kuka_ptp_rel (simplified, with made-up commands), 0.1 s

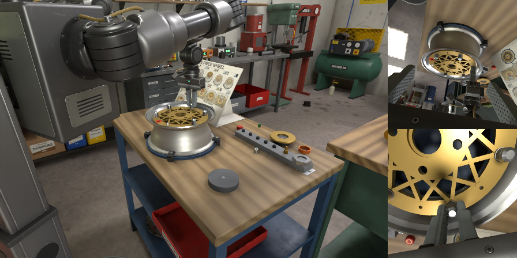R joints 103 19 -113 90 -71 12 167, 561 -166 139, 0 0 -100, 9 100 0, 16. L joints 104 32 -92 89 -66 41 51, 535 110 307, -21 -60 -77, 94 -33 0, 110. Torso joints 795. Base. Camera -295 -621 477, 80 42 -43, 46 -89 -1

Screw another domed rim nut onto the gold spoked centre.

R: PTP_REL {A1 -0.01, A2 0.07, A3 0.09, A4 0.13, A5 -0.05, A6 -0.07, A7 0.06}
R: GRIP(31.0)
L: PTP_REL {A1 0.00, A2 0.04, A3 0.06, A4 0.13, A5 0.01, A6 -0.05, A7 0.09}
